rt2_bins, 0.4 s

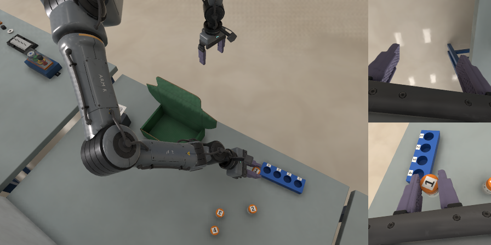R 499 -516 101, 77 -17 -61, -21 -98 0, 29. L 391 -30 208, 0 -4 -100, -81 -59 2, 94. Base. Camera 282 -748 932, -3 48 -87, 100 -6 -7

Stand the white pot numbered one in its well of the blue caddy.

0 196 117 126 128 128 102 182 128 128 128 128 128 128 0 128 128 128
